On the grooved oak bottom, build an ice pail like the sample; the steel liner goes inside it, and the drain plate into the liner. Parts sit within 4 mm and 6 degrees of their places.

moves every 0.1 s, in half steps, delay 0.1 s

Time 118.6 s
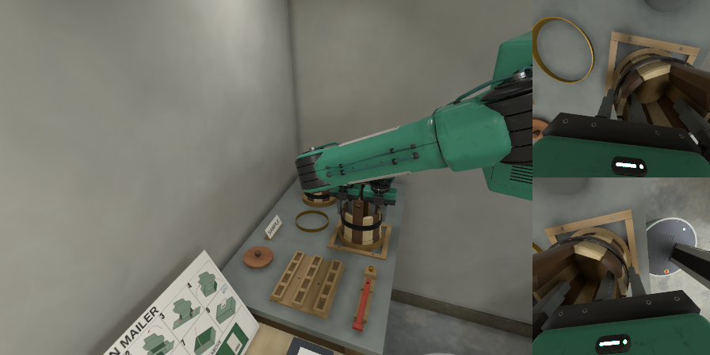C526 R588668480502600500589498455028e666591525 L560667495499600501589501454027e524577415

R496538503 L506540496
R495530502 L506530496
R496518500 L507520495
R497508501 L506510496
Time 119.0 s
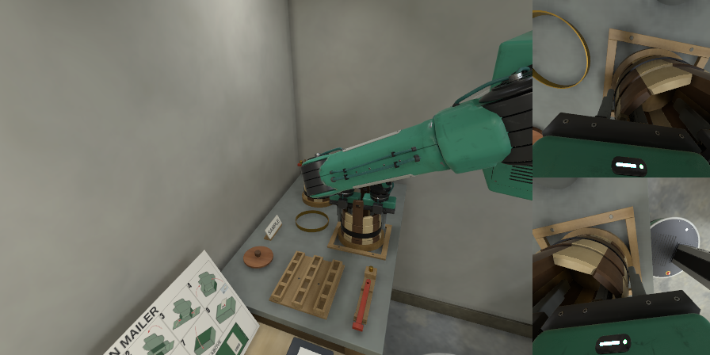C526 R588676480502600499589498455027e666594522 L560676495499600501589501454027e528582415

R501500498 L501502498
R506498496 L497498501
hold
R504498497
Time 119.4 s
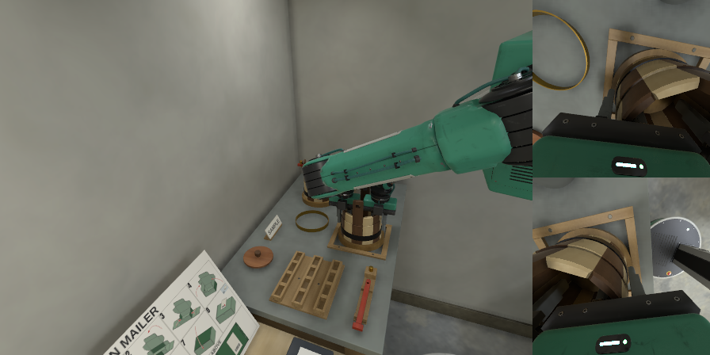C526 R589677480501600500589499455026e667595522 L560677496500600501589500454025e529583416

hold
hold
L499484497
L499468497
L499448497
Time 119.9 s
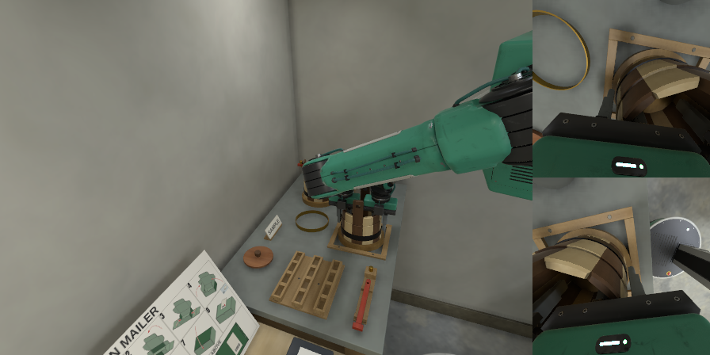C526 R589677480501600500589499455026e667595522 L560676496500600501589500454025e528582415

R502496496 L501436498
R502484496 L501434498e481462502
R501470498 L499432497
R499452497 L490414488
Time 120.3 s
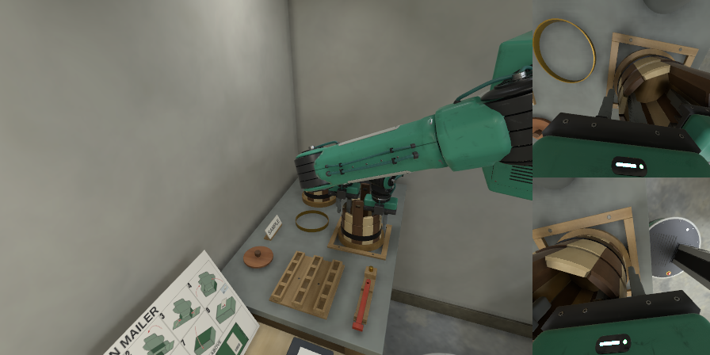C526 R589675480501600500589499455026e667594522 L560663496500600501589501454025e523575415

R499436497 L474398476
R500428496 L444412456
R496424498 L418436436
R481418511 L406454425
